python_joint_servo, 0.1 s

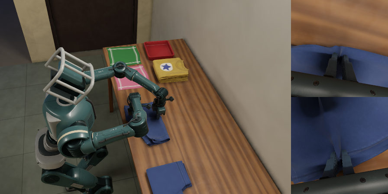R joints 103 4 -109 93 -81 72 86, 413 47 17, 6 -1 -100, -2 -100 1, 13. L joints 95 9 -106 59 -75 82 48, 557 49 17, -5 1 -100, -1 -100 -1, 13. Torso joints 254. Base. Camera 113 -1056 1384, 22 67 -71, 97 -26 5
right.servo_j([1.802, 0.077, -1.904, 1.624, -1.407, 1.253, 1.510])
right.gripper.move(0.013)
left.servo_j([1.667, 0.154, -1.853, 1.038, -1.315, 1.430, 0.837])
left.gripper.move(0.013)
torso.move(0.254)
base.move(0.000, 0.000, 0.000)

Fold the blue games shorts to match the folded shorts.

right.servo_j([1.799, 0.079, -1.908, 1.627, -1.412, 1.249, 1.511])
right.gripper.move(0.006)
left.servo_j([1.664, 0.157, -1.854, 1.040, -1.317, 1.427, 0.836])
left.gripper.move(0.007)
